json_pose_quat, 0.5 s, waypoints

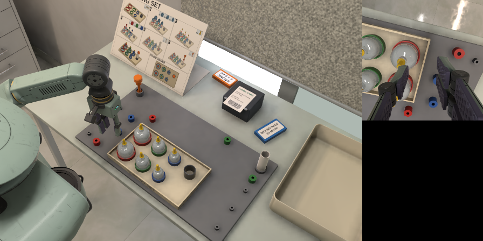R 499 79 152, 0 -1 -100, -18 98 -1, 39. Base. Camera 59 -514 1044, 52 37 -77, 59 -81 0
{"arm": {"position": [0.499, 0.079, 0.152], "rotation": [0.000, -0.089, 0.996, -0.003], "gripper": 0.039}, "base": [0.000, 0.000, 0.000]}

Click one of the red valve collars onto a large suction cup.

{"arm": {"position": [0.488, 0.161, 0.082], "rotation": [0.000, -0.089, 0.996, 0.002]}}
